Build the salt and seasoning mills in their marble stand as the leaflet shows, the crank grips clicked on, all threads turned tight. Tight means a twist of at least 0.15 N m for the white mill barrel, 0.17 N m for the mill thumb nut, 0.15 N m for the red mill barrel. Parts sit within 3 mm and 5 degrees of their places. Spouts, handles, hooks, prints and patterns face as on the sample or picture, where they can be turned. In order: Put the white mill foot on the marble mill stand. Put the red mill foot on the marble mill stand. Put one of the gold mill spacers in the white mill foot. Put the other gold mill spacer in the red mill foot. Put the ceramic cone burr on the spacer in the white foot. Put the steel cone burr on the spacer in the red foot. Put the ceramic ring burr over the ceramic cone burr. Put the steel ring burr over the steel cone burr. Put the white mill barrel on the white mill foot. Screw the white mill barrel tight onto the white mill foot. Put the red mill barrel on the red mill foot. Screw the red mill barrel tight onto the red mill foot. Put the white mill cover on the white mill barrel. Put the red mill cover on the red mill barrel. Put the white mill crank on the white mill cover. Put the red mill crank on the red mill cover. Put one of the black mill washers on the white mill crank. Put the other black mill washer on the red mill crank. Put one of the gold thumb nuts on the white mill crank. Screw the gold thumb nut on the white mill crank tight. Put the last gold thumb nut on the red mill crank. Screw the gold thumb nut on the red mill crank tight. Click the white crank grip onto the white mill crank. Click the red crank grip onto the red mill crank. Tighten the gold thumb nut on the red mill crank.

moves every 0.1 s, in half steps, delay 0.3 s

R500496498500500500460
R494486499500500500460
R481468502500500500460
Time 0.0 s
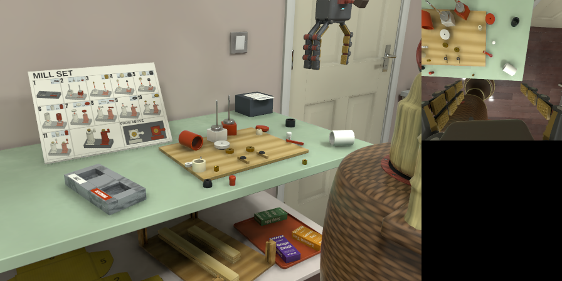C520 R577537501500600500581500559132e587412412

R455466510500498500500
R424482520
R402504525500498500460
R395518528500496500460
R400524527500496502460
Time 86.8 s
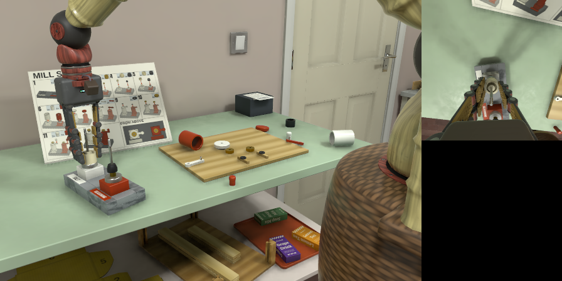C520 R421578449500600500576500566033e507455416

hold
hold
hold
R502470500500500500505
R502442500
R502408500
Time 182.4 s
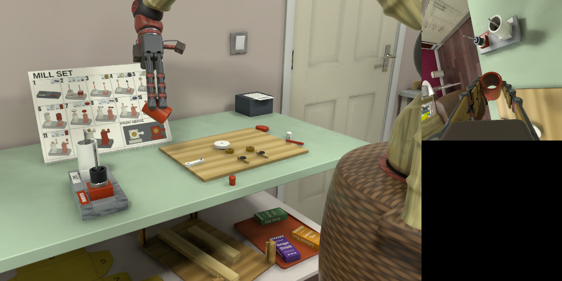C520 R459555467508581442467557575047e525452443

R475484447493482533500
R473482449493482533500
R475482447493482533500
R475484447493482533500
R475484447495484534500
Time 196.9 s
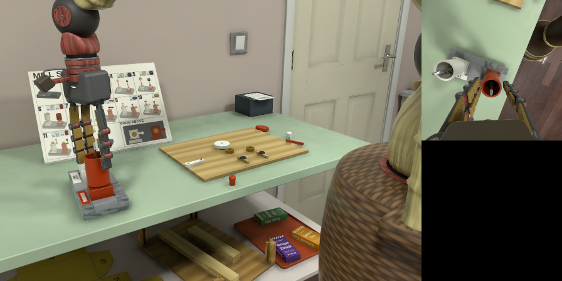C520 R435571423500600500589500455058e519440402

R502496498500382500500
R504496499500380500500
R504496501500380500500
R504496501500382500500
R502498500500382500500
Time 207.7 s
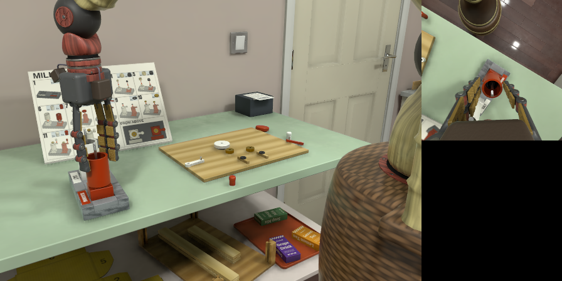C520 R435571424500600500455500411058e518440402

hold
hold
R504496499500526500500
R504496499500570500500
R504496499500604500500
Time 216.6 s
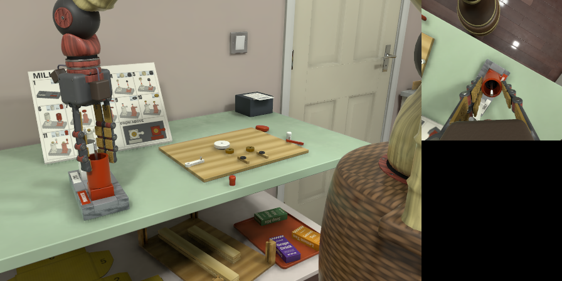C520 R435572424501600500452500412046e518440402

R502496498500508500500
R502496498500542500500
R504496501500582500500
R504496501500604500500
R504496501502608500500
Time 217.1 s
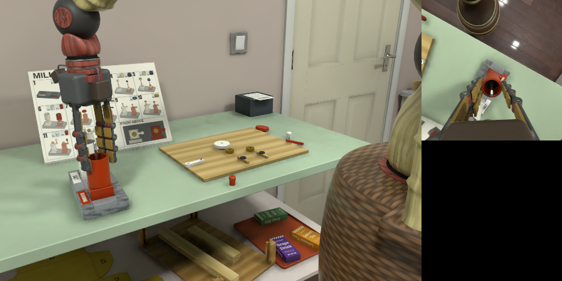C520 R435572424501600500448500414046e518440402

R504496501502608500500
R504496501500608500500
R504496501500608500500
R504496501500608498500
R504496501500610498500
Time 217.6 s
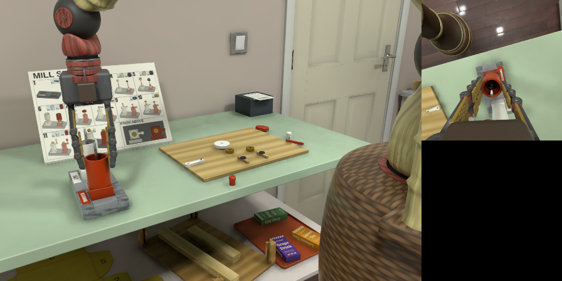C520 R435572424500600499400500497046e518440402

R504496501500610498500
R504496499502608500500
R504496499502608500500
R504496499500608500500
R504496499500610498500
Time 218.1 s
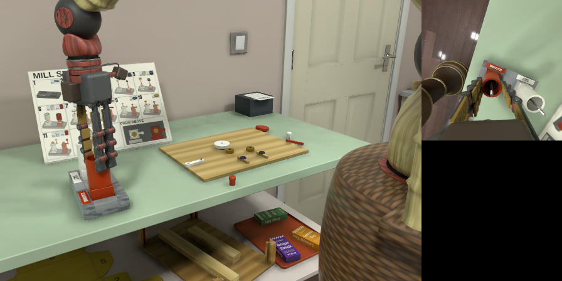C520 R435572424500600499433500574046e519440402

R504496499500610498500
R504496499500608500500
R504496499500608500500
R504496499500608500500
R502496498500610498500
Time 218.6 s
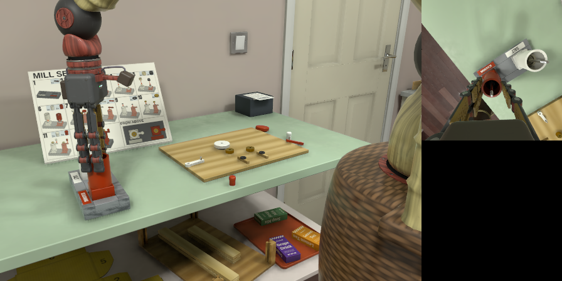C520 R435572424500600500531500595046e519440402

R502498498500606498500
R502504498500582500500
R504510499500558500500
R504514499500544500500
R502516498500540498500
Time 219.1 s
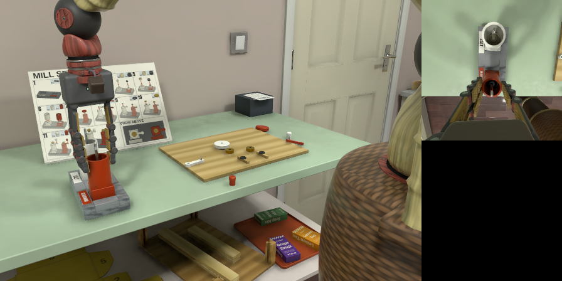C520 R435572424500600500592500540046e518440402

R502518498500536498500
R504518499500530500500
R504516499500518500500
hold
hold
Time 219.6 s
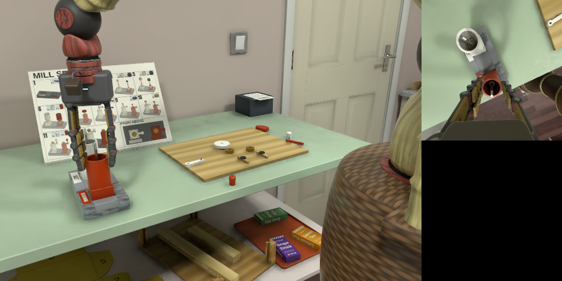C520 R435572424500600500600500503046e518441402

hold
R507518497500512500500
R507518497500520500500
R506518499500518498500
hold
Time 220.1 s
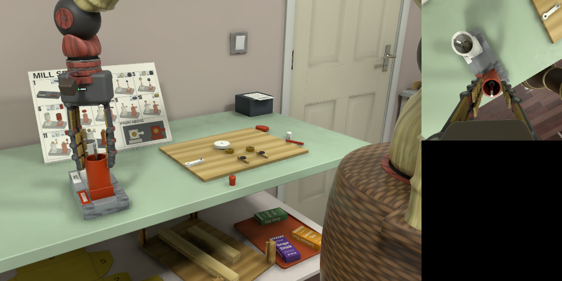C520 R435572424500600500600500497046e518441402

hold
hold
R507518497500512500500
R507518497500520500500
R507518497500516500500
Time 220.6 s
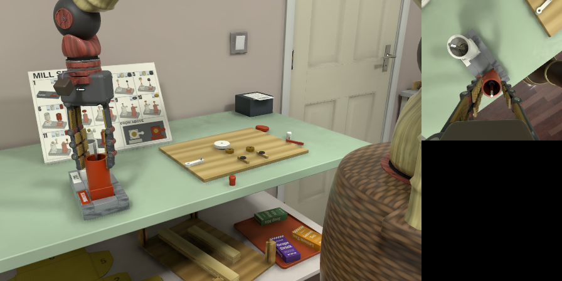C520 R435572424500600500599500489046e517441402

hold
hold
R509506498
R509496498
hold
R507494497
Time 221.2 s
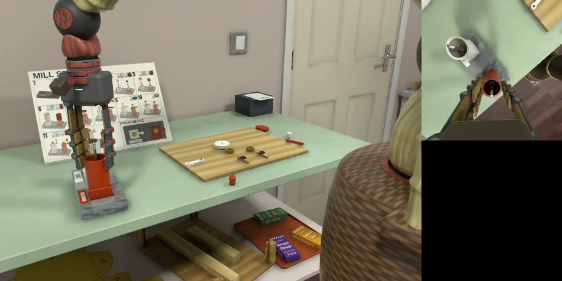C520 R435572424500600500598501481046e518441402

hold
hold
hold
hold
R504494499498502498513
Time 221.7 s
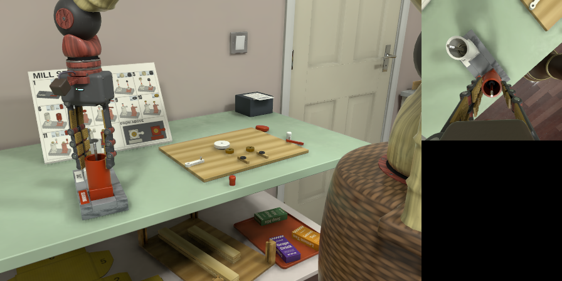C520 R435572423500600500598501480046e519440402

hold
hold
R504496501500500500500
hold
hold
hold
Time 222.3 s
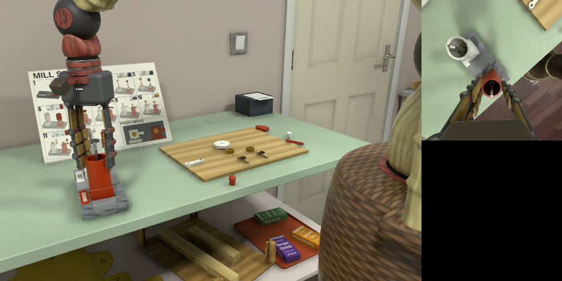C520 R435572423500600500598500479046e518440402

hold
R502496498
hold
hold
R502470500500500500506
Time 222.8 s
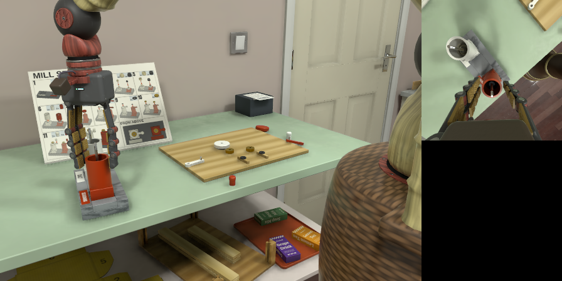C520 R435572423500600500598500479059e518440402

R505446503
R515432516
R534446530
R551468556
R565492576500502500500
R571510586
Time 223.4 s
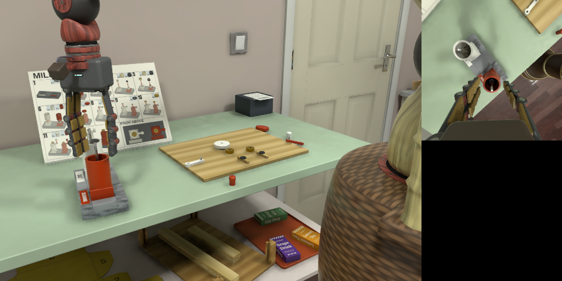C520 R437562425500600500598500479065e524435402

R569514583
R570518579
R569518577
R569518577
R568520579
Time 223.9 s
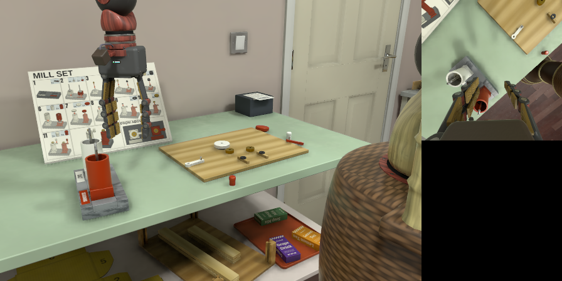C520 R453563445500600500598500479065e532432411

R570520579502502500500
R570520579
R569518577
R568518579
R568518579500502498500
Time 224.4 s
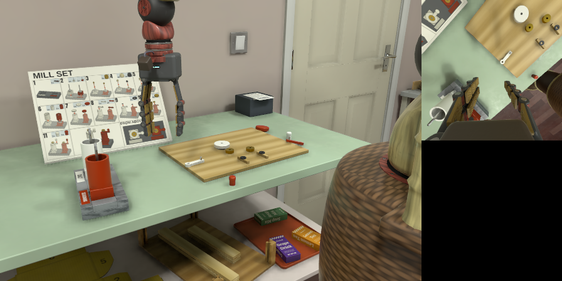C520 R469569465500600500598500478065e538432420

R568520579
R570520581
R573522584502500500500
R572520582
R564520572
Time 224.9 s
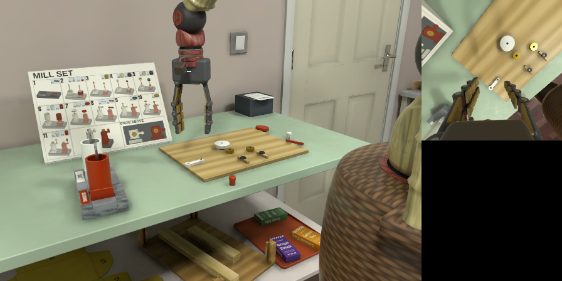C520 R486574486500600499597500477065e544435432

R547522554
R533524536502502498500
R518520518
R507512506
hold
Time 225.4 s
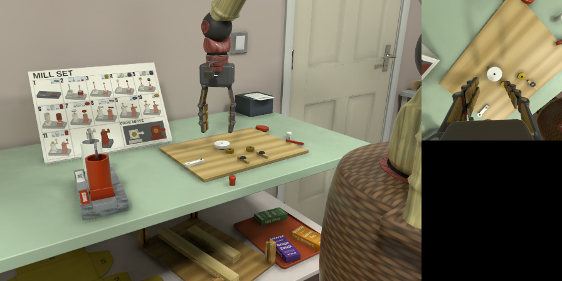C520 R501581504500600499597500477065e548440442

hold
hold
hold
R502512500
R504526501
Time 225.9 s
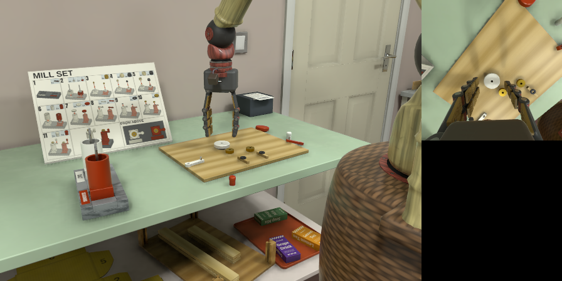C520 R503583505500600500597500476065e548441443

R504532499
R502524498
R502516498
R502512498
hold
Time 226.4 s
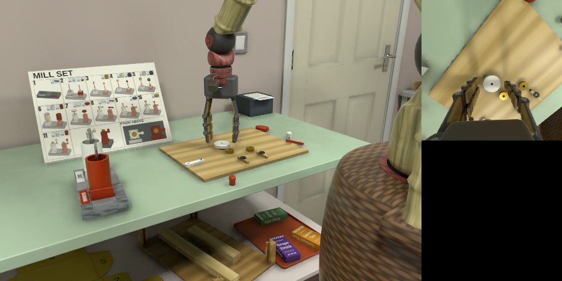C520 R503589505500600500597500476065e546444445

hold
hold
hold
R504496499500498502479
hold
R502498498500500500500
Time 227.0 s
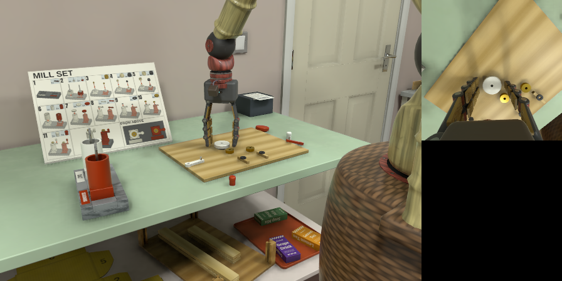C520 R503591505500600500597500476065e546446446

hold
R502498500
R502496500
hold
hold
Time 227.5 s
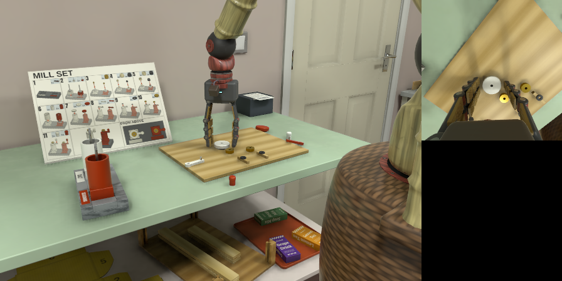C520 R503591505500600500597500476050e546446446

hold
hold
R502470498
R499440496
R490408492
R480396481
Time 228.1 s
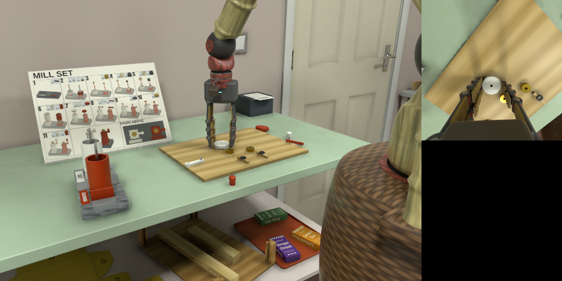C520 R503590505500600500597500476046e546445445

R459398470
R444412459
R431434452
R424454448
R422468444
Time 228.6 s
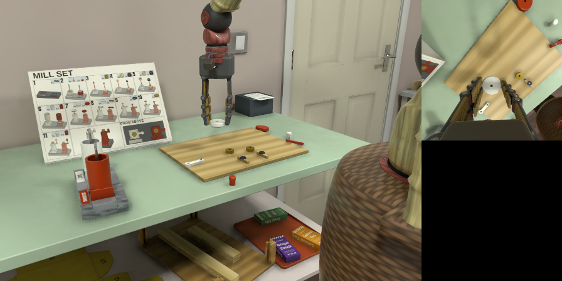C520 R495567499500600501597500476046e549433434

R423476442
R423478442498498502500
R421480441
R420480443
R423480442
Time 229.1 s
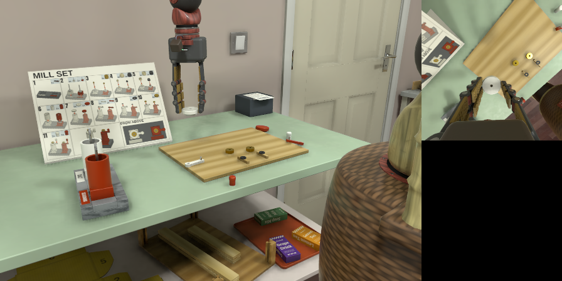C520 R477559487501600501597500476046e541432427

R420478443
R421478441
R419480441
R419478441
R416478438
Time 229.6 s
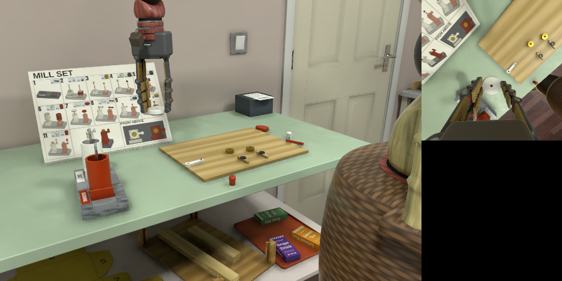C520 R454554470500600500597500477046e532434421

R416478438
R421482441
R431486450
R451498462
R471506475
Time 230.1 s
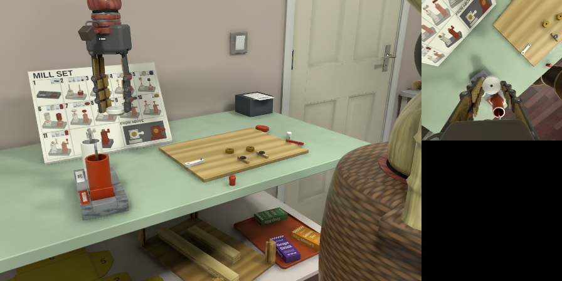C520 R434550456500600500597500477046e521439415

R489508487
R497506495
hold
hold
hold
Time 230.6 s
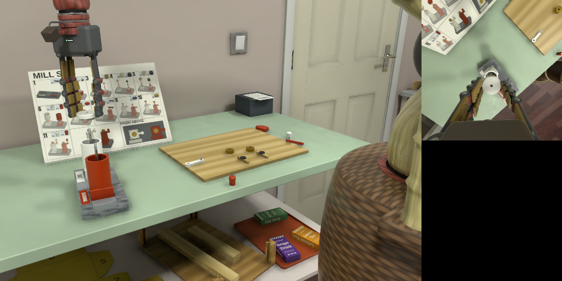C520 R423552449500600500597500477046e516443413

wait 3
R506510501
R506522501
R506526501
R502520500
R504524499
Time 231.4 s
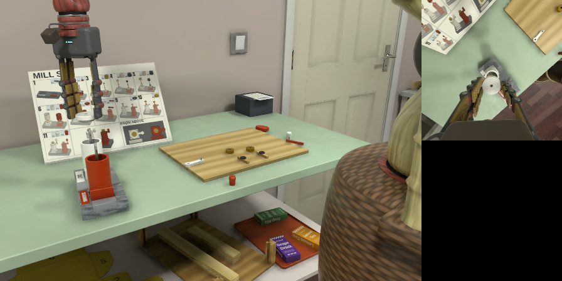C520 R424555449500600499597500477046e515444413

R504530499
R504534499
R502532500
R504524499
R504516501
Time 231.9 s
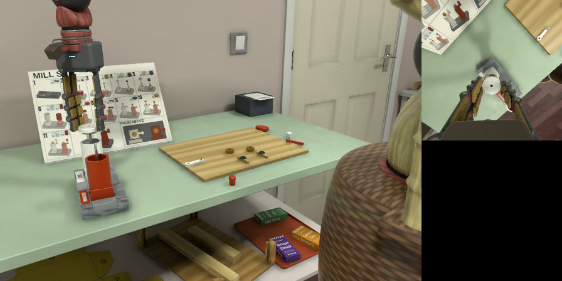C520 R424562449500600499597500477046e513447414

R504506499
hold
hold
hold
R502498498500500500513
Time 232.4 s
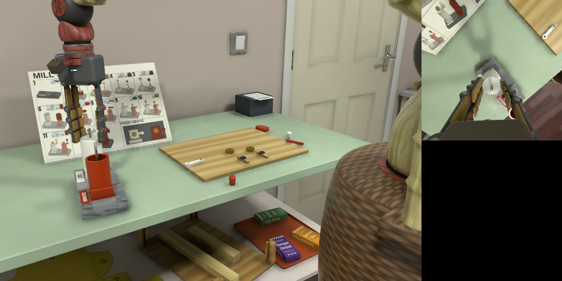C520 R424567449500600500597500477046e512449415

hold
hold
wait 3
R504494501
hold
hold
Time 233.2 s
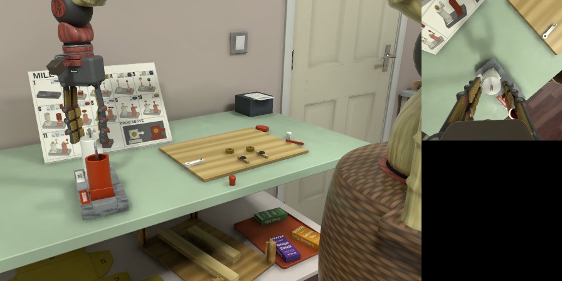C520 R424567449500600499597500477059e512449415

hold
R504470499500500500505
R506444501
R520430513500500502500
R539444529500500502500
R562468551
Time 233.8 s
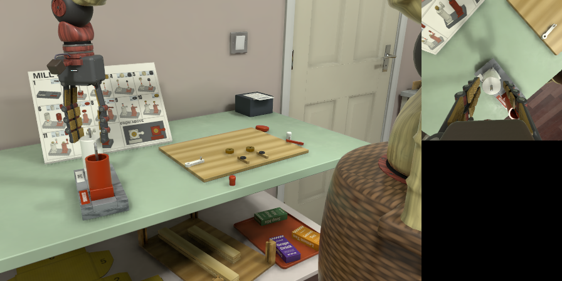C520 R424562449500600500597500477059e513447414

R579490569498502502500
R592508576498502502500
R591514578497502503500
R589516571
R585518570500502502500
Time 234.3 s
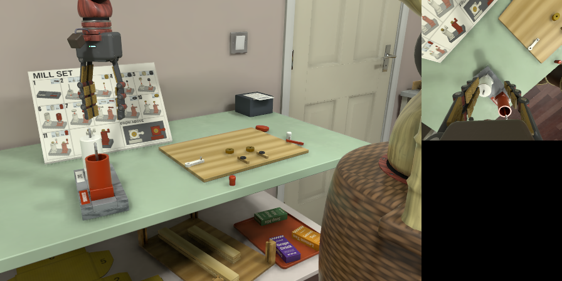C520 R439556463498600498597502476064e524439419

R583516570
R585518570500502500500
R585516570500502502500
R585516570498502502500
R585516570500502502500
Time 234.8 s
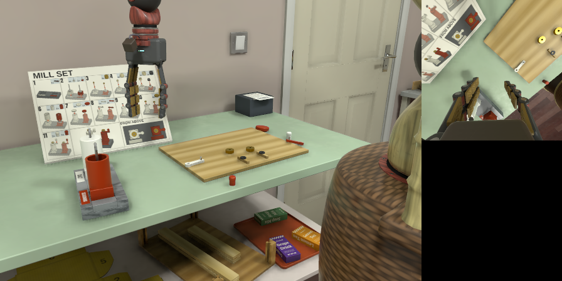C520 R458561480496600497597503475064e534437428

R585518570500502502500
R585518570500502502500
R585518570
R584518572500502500500
R582516572500502502500
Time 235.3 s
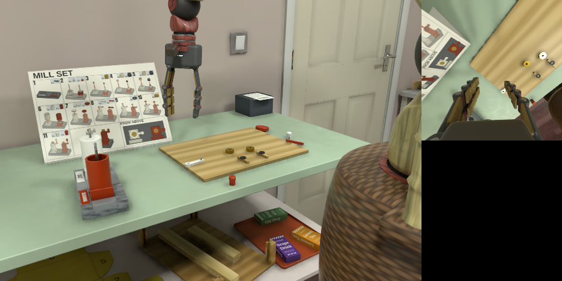C520 R481566500493600495596505473064e544437437

R583516570500502502500
R585518568500502502500
R585518570500502502500
R584516572500502502500
R586518573
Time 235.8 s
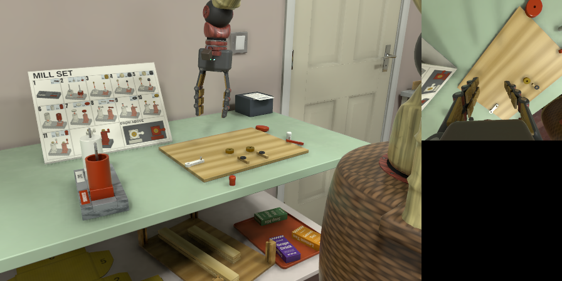C520 R500571516492599494596506472064e552441448

R588518573500502502500
R588520573
R586518573500502502500
R581518569
R574518562500502500500
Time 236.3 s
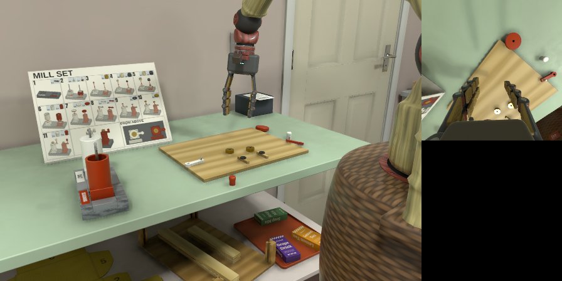C520 R524577538489599493595508470064e562448461

R555520545500502500500
R537524529
R516520512
R505512503500500500500
hold
